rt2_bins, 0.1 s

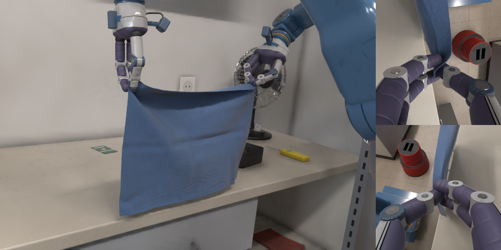R 526 13 296, -19 70 -68, 96 27 1, 0, tips 0 -1 142, 12 1 144, -12 8 146. L 508 382 294, -17 0 -99, -97 18 17, 0, tips 0 3 145, 12 -4 147, -12 -4 147. Camera -111 730 372, 76 -61 -21, -61 -79 8

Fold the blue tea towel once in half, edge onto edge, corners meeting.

0 123 127 131 129 128 130 255 128 127 129 128 128 128 128 129 128 127 127 131 127 130 128 255 128 128 128 128 128 128 128 128 128
